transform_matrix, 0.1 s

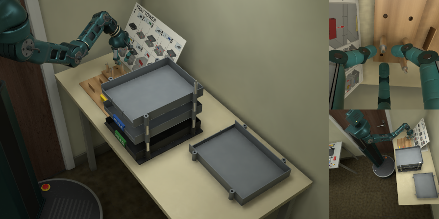R 316 518 108, 0 0 -100, -96 -27 0, 28, tips 0 -23 152, 19 11 152, -19 11 152. Base. Camera 695 -1142 1363, -7 73 -68, 100 10 0
matrix: 0.274 -0.962 -0.004 0.316 -0.962 -0.274 -0.001 0.518 0.000 0.004 -1.000 0.108; gripper: 0.028; thumb: 0.000 -0.023 0.152; index: 0.019 0.011 0.152; middle: -0.019 0.011 0.152
base: 0.000 0.000 0.000

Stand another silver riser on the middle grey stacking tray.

matrix: 0.274 -0.962 -0.005 0.317 -0.962 -0.274 -0.001 0.518 -0.001 0.005 -1.000 0.102; middle: -0.018 0.011 0.152
